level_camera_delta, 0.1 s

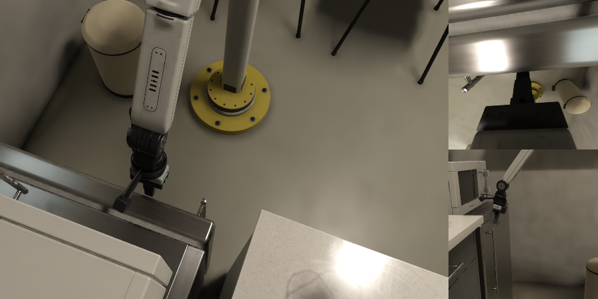R -117 894 249, -8 97 -24, -94 0 33, 0. Camera 1714, 5 93 36, 100 -5 0

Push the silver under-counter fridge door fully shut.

R498501493499501500500
